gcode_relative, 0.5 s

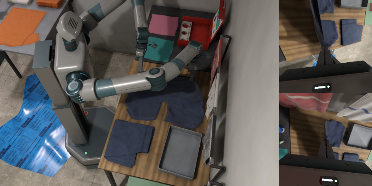R 766 -97 1076, 5 -12 -99, -35 -93 10, 3. L 445 20 1079, -11 -30 -95, -32 -89 31, 2. Base. Camera 338 -1043 2436, 5 54 -84, 99 -12 -2

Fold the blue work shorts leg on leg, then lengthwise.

T1 G91 G1 X0.1 Y2.0 Z-2.1 A-0.1 B-0.1 C0.0 S4.6
T2 G91 G1 X0.9 Y1.8 Z-2.8 A-0.1 B0.0 C0.0 S0.0
